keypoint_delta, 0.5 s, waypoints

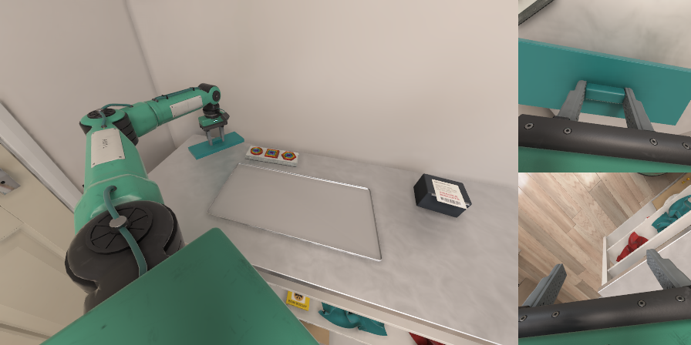R 578 282 -161, 0 100 0, -67 0 74, 110. L -197 464 761, 0 100 -1, -80 0 -60, 49. Base. Head 48 41. Camera 547, 0 65 76, 100 0 0

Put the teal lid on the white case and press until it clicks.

R500500500500500499500500499 L690498496494501536504501467 B500500500 E500500
